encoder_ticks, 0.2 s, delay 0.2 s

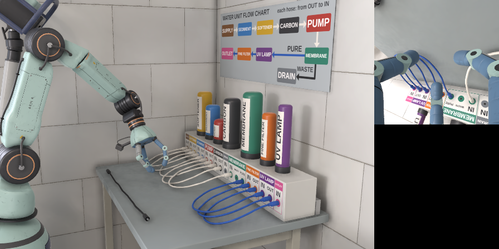R joints -12 -1 122 -47 49 7, 404 -46 114, 24 -47 -85, 81 58 -10, 51, tips 0 -34 147, 29 16 146, -29 17 146. Torso joints 128. Base. Camera 4 -1270 523, 39 90 -20, 92 -39 0
1910,2039,3437,1512,2601,2126,51,0,-34,147,29,16,146,-29,17,146,128,0,0,2048

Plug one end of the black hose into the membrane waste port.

2056,2013,3521,1516,2572,2232,51,0,-34,147,29,16,146,-29,17,146,128,0,0,2048
